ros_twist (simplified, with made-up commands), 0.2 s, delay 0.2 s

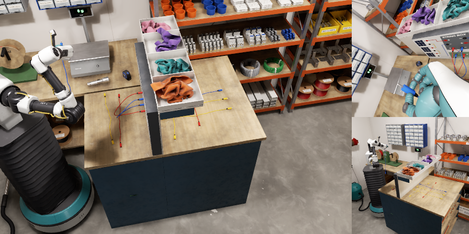R 304 -278 664, 27 90 -34, 83 -40 -39, 1, tips 18 35 106, 19 56 107, 7 45 62, -10 43 56, -22 42 51. Base. Camera -487 -1664 1691, 53 42 -73, 60 -80 -3

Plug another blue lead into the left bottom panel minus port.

twist: {linear: {x: -0.007, y: -0.007, z: 0.000}, angular: {x: 0.00, y: 0.00, z: 0.00}}
gripper: {position: 0.000}
thumb: {thumb_x: 0.000, thumb_y: 0.000, thumb_z: 0.000}
index: {index_x: 0.000, index_y: 0.000, index_z: 0.000}
middle: {middle_x: 0.000, middle_y: 0.000, middle_z: 0.000}
ring: {ring_x: 0.000, ring_y: 0.000, ring_z: 0.000}
little: {little_x: 0.000, little_y: 0.000, little_z: 0.000}
cmd_vel: {linear: {x: 0.090, y: 0.085}, angular: {z: -0.06}}
